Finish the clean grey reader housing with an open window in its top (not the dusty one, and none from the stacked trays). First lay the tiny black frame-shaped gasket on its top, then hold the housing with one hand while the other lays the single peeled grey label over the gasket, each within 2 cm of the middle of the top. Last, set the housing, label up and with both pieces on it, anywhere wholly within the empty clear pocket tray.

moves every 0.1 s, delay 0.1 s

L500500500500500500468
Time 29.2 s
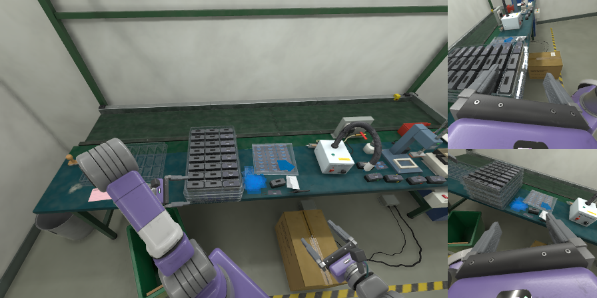C549 R577659305468540586583469546094e585568222 L464675349588538528515535407094e437584314

L504500502
L511500504499499501500
L522501508497498502500
L534502513495498502500
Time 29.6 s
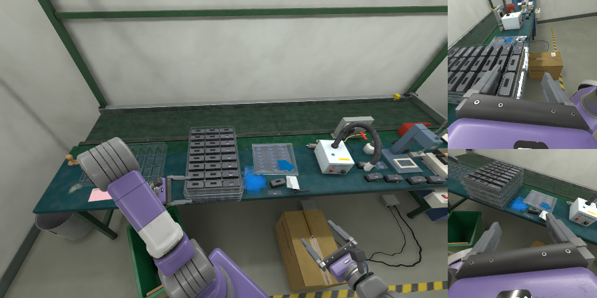C549 R577659305468540586583469546094e585568222 L467675350587539529515534407078e438584314

L542502517494498503500
L547502519493497504500
L549501519493497504500
L549501518493497503500
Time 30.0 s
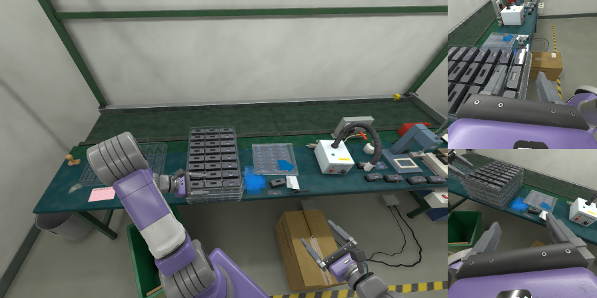C549 R577659305468540586583469546094e585568222 L485676358585546528517526405062e445580315

L549502519493496503500
L549502519493496504500
L549502519493497504500
L549501519493497504500
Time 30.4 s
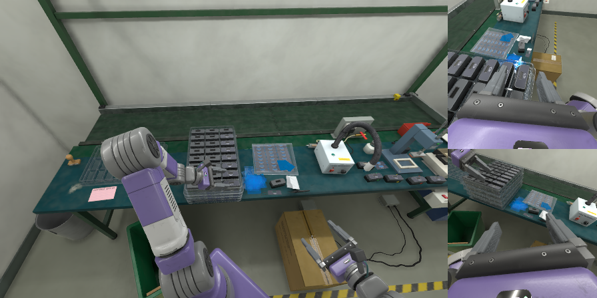C549 R577659305468540586583469546094e585568222 L506677366581553526521516404062e452578318

L549502519493497503500
L549502519494496503500
L549503519494496504500
L548505519493497504500
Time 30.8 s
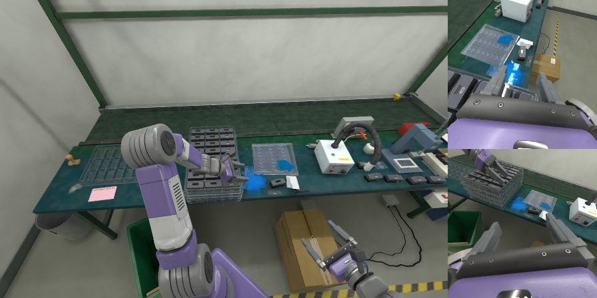C549 R577659305468540586583469546094e585568222 L527678375577559524525507403062e459580324

L547511518494497504500
L544520517495497504500
L540529515497498503500
L535537513498500503500
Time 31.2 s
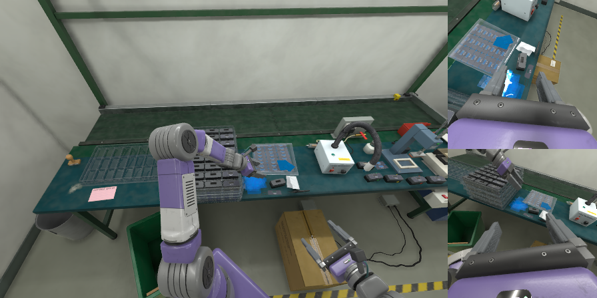C549 R577659305468540586583469546094e585568222 L547684383573565522528500404062e470587333

L530542512499500504500
L528544512500500504500
L527543511500500503500
L525540510500500503500
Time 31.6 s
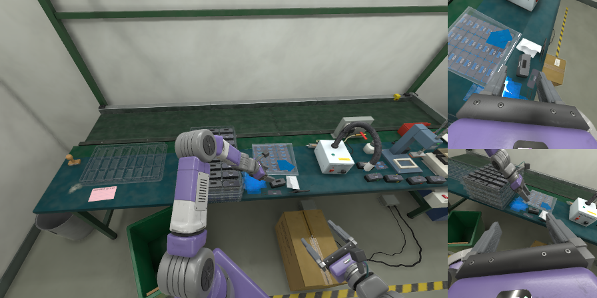C549 R577659305468540586583469546094e585568222 L560702388569569520528500404062e481602344

L520533508500500503500
L513523506500500502500
L506512504
L502504502
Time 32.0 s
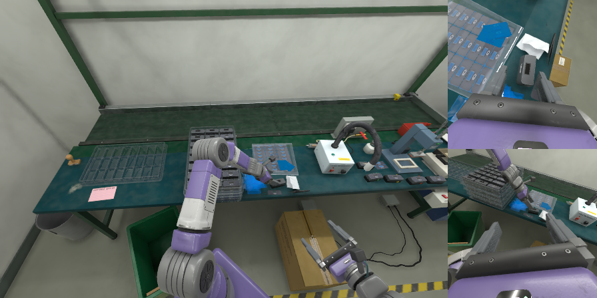C549 R577659305468540586583469546094e585568222 L568714391567572520528500404062e491614349

hold
hold
L502504495500501500500
L504508491
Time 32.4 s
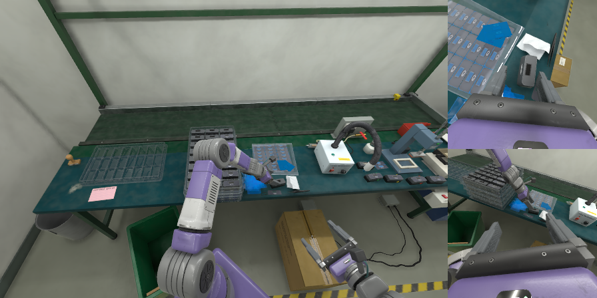C549 R577659305468540586583469546094e585568223 L568714391567572520528500404062e491615349

L504512492500501500500
L503513496
L503513499
L503512500e501513503
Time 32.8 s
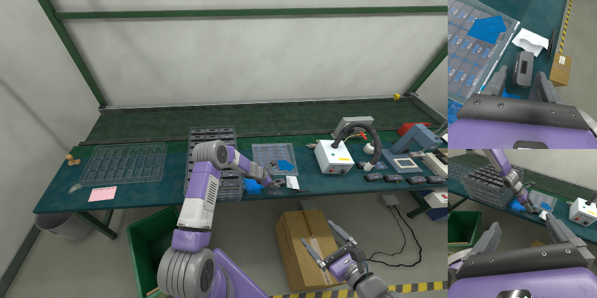C549 R577659305468540586583469546094e585568223 L570720388567572519527500404062e490619351

Le500508502
L500502500
L500500500
hold
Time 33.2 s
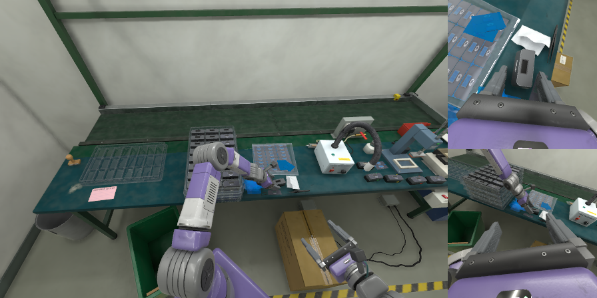C549 R577659305468540586583469546094e585568222 L570722388567572519527500404062e490623351

L500500500500500500495
hold
hold
hold
L500500500500500500495
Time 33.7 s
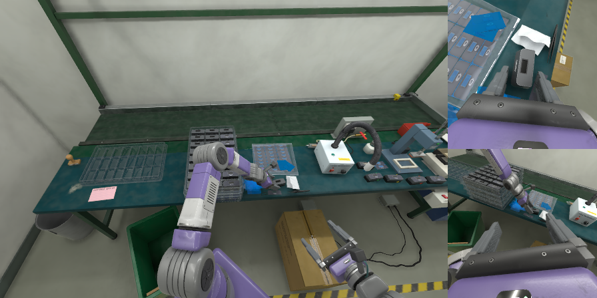C549 R577659305468540586583469546094e585568223 L570722388567572519527500404057e490623351

hold
L500500500500500500495
hold
L500500500500500500495
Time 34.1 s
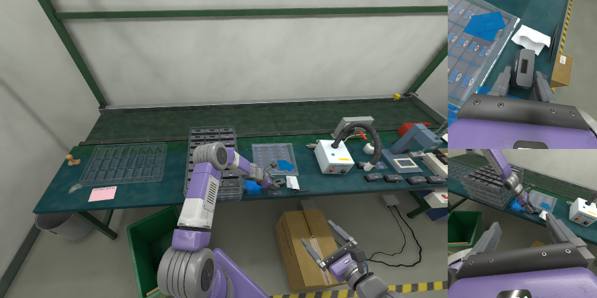C549 R577659305468540586583469546094e585568223 L570722388567572519527500404047e490623351

hold
L500500500500500500495
hold
L500500500500500500495
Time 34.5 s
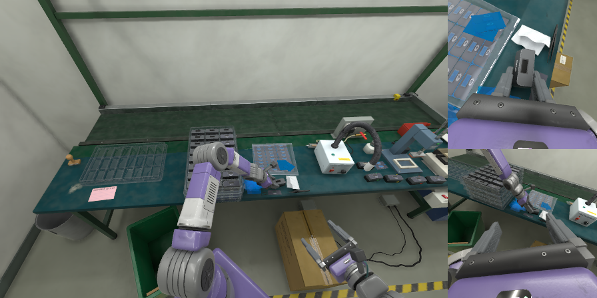C549 R577659305468540586583469546094e585568223 L570722388567572519527500404039e490623351

hold
L500500500500500500495
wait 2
R500505504499499501464 L501497500500503500500
R500511510498499501500 L501494499500506500500
R501521519496498502500 L501489499500510500500
R501529526494497503500 L500485497500513500500
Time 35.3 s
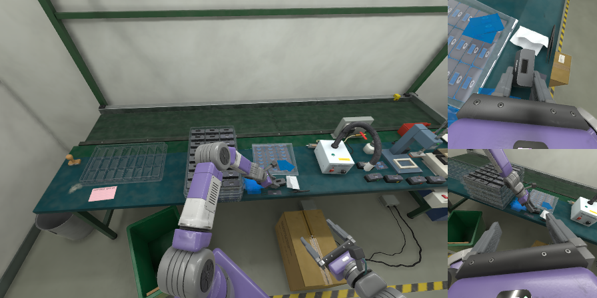C548 R577661307467541585583470547094e586569226 L571721388568572516523500403039e493621351

R500535530492496504500 L500483494500516500500
R501537533492496504500 L499483492500518500500
R501538534492496504500 L498485489499519501500
R501539534492496504500 L498487486499519501500
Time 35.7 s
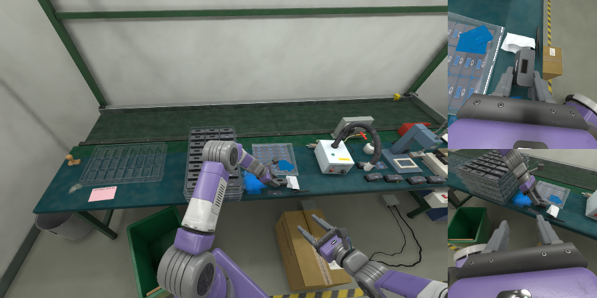C549 R577675319460548578581479554058e593578244 L570714386570571501500501400039e499615348

R500539534492496504500 L498490482500518500500
R501538533492496504500 L496491480500518500500
R501535531492496504500 L496492478500519500500
R501531528493497504500 L496493477500519500500
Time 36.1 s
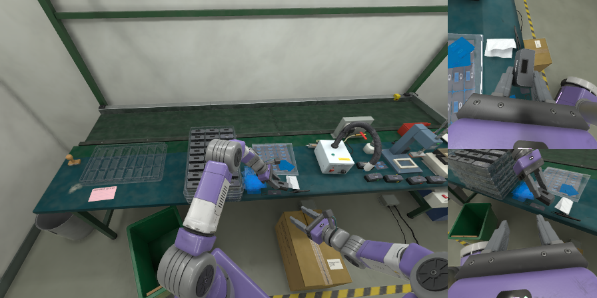C549 R577691334452554569579491561058e596592262 L569709379567572482474500404039e502613346

R501523520495498503500 L496495477500518500500
R501515513497499501500 L495495477500518500500
R500507506 L495495476500519500500
R500502502500500500500 L495495477500518500500
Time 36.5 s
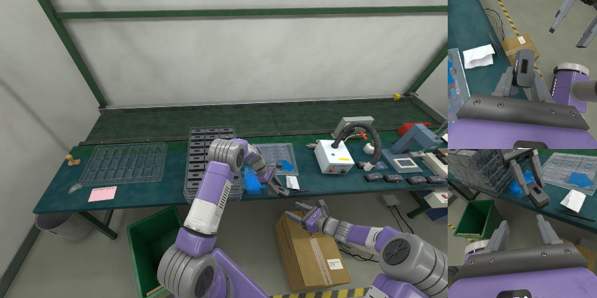C549 R577702343447557563576500565058e595603271 L568707369559572465448500414039e503612345

L495495478499517500500
L496495481499516500500
L497496486500512500500
L498498491500507500500
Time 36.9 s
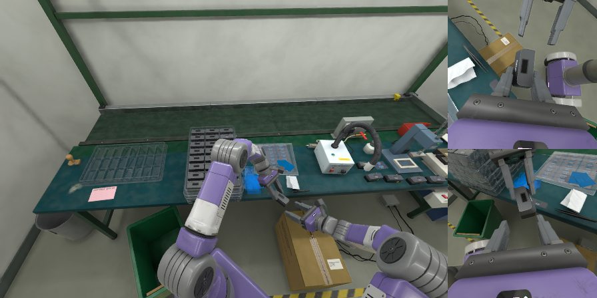C549 R577702344447557562576500565058e595604272 L566705360548572450428500430039e506611344

L499499495500503500500
hold
hold
hold
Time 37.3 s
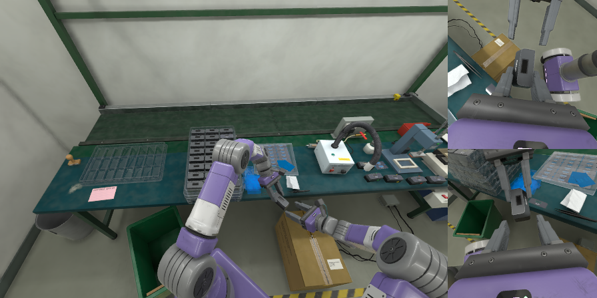C549 R577702344447557563576500565058e595604272 L565704357545572447424500435039e507611344

R497501504
R493502508
R488504514
R487505517e490506512
R488504515
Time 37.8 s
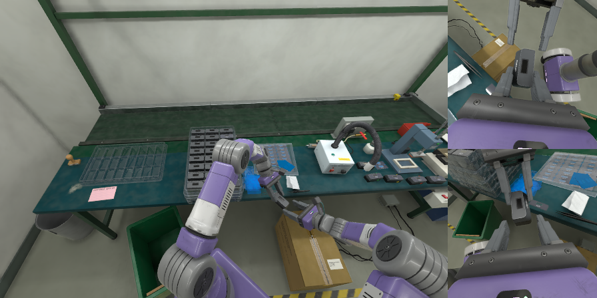C549 R574703347447557563576500565058e594605274 L565704357545572447424500435039e507611344

R491503511
R495502506
hold
hold
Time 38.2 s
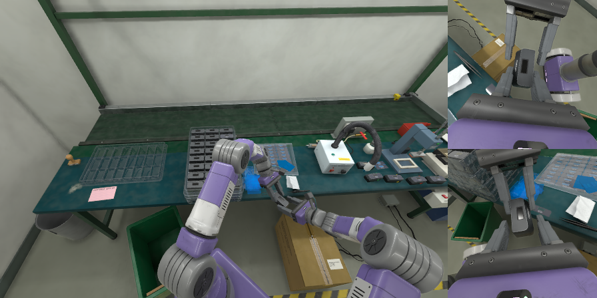C549 R570705352447557562576500565058e591607277 L565704357545572447424500435039e507611344

hold
R500500500500500500494
hold
hold
R500500500500500500494
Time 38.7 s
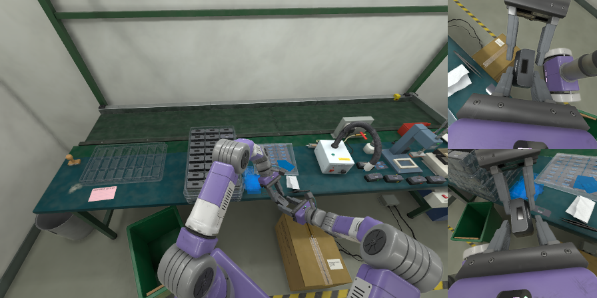C549 R570705352447557562576500565052e591607277 L565704357545572447424500435039e507611344

hold
R500500499500500500494
hold
R500500500500500500494
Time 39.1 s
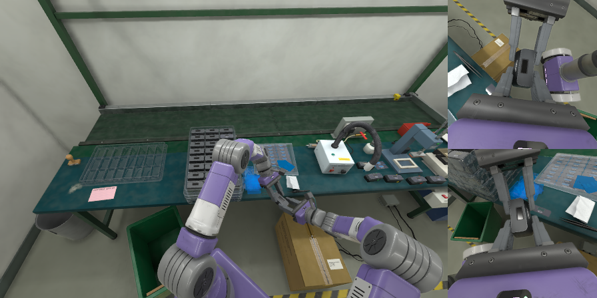C549 R570705351447557563576500565040e591607277 L565704357545572447424500435039e507611344

hold
R500500500500500500494
hold
hold
L500500500500500500515
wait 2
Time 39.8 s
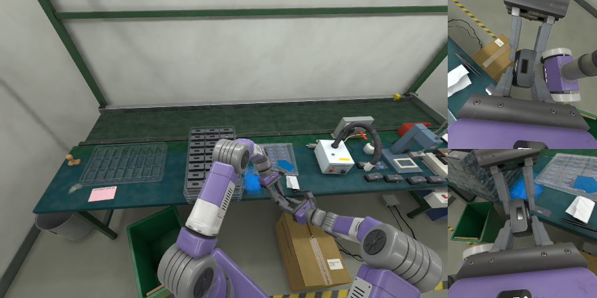C549 R570705352447557563576500565039e591607277 L565704357545572447424500435039e507611344

hold
hold
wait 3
L497495504
L494490508
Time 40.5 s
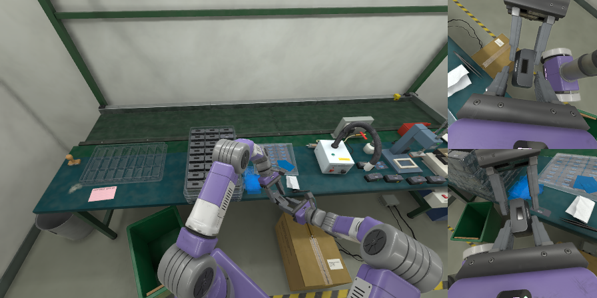C549 R570705352447557563576500565039e591607277 L565704357545572447424500435054e507611344

L491487513501502499500
L490487516502506499500
L491491514504511498500
L494497508506515497500
